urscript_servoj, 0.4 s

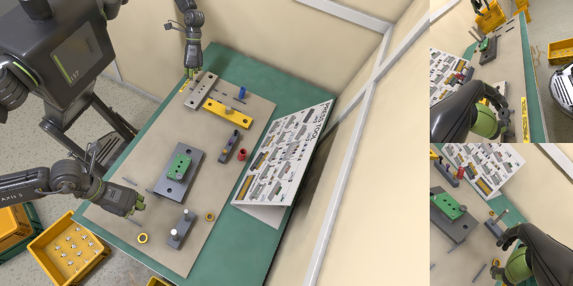R joints 103 77 -108 124 66 -54 41, 441 -284 167, -1 0 -100, 97 25 -1, 37, tips 15 20 125, 24 73 126, 6 72 125, -10 40 66, -21 39 60. L joints 60 96 -84 125 108 -40 -50, 307 312 84, 0 0 -100, -44 90 0, 17, tips 15 -30 124, 24 -61 125, 6 -63 125, -10 -43 56, -22 -42 51. Torso joints 472. Base. Camera 719 -380 972, -16 44 -88, 89 46 7
servoj([1.7968, 1.3396, -1.8868, 2.1625, 1.1571, -0.9405, 0.7097]) # right
rq_move(156) # right
set_thumb([0.015, 0.020, 0.125]) # right
set_index([0.024, 0.073, 0.126]) # right
set_middle([0.006, 0.072, 0.125]) # right
set_ring([-0.010, 0.040, 0.066]) # right
set_little([-0.021, 0.039, 0.060]) # right
servoj([1.0464, 1.6698, -1.4596, 2.1795, 1.8807, -0.7062, -0.8713]) # left
rq_move(209) # left
set_thumb([0.015, -0.030, 0.124]) # left
set_index([0.024, -0.061, 0.125]) # left
set_middle([0.006, -0.063, 0.125]) # left
set_ring([-0.010, -0.043, 0.056]) # left
set_little([-0.022, -0.042, 0.051]) # left
set_torso([0.472])
set_base([0.000, 0.000, 0.0000])

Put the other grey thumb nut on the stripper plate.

set_index([0.024, 0.074, 0.126]) # right
set_middle([0.006, 0.073, 0.125]) # right
servoj([1.0725, 1.5322, -1.3705, 2.3101, 1.4569, -0.7270, -0.1730]) # left
rq_move(248) # left
set_thumb([0.017, -0.043, 0.120]) # left
set_index([0.022, -0.053, 0.123]) # left
set_middle([0.006, -0.057, 0.123]) # left
set_little([-0.021, -0.041, 0.052]) # left
